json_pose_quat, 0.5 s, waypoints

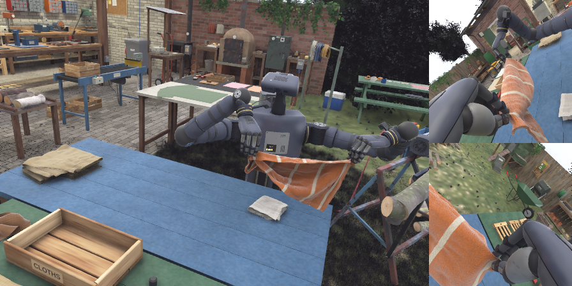R 508 -202 1152, 13 4 -99, 96 23 14, 0, tips 14 38 124, 21 54 127, 3 52 127, -13 47 122, -28 49 109. L 509 190 1152, 4 -47 -88, -8 88 -47, 0, tips 15 -42 125, 21 -55 127, 4 -42 123, -12 -47 122, -27 -49 109. Base. Camera 1584 -437 1621, -92 8 -38, 5 100 9
{"right": {"position": [0.508, -0.202, 1.152], "rotation": [0.041, 0.618, 0.783, 0.056], "gripper": 0.000, "thumb": [0.014, 0.038, 0.124], "index": [0.021, 0.054, 0.127], "middle": [0.003, 0.052, 0.127], "ring": [-0.013, 0.047, 0.122], "little": [-0.028, 0.049, 0.109]}, "left": {"position": [0.509, 0.190, 1.152], "rotation": [0.010, -0.043, 0.969, -0.241], "gripper": 0.000, "thumb": [0.015, -0.042, 0.125], "index": [0.021, -0.055, 0.127], "middle": [0.004, -0.042, 0.123], "ring": [-0.012, -0.047, 0.122], "little": [-0.027, -0.049, 0.109]}, "base": [0.000, 0.000, 0.000]}

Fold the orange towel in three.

{"right": {"position": [0.508, -0.202, 1.153], "rotation": [0.042, 0.617, 0.784, 0.056], "thumb": [0.021, 0.079, 0.100], "index": [0.019, 0.026, 0.112], "middle": [0.005, 0.037, 0.118], "little": [-0.027, 0.049, 0.109]}, "left": {"position": [0.509, 0.190, 1.153], "rotation": [0.010, -0.045, 0.969, -0.241], "thumb": [0.021, -0.084, 0.098], "index": [0.019, -0.026, 0.113], "middle": [0.005, -0.035, 0.119], "ring": [-0.012, -0.046, 0.122]}, "base": [0.000, 0.000, 0.279]}
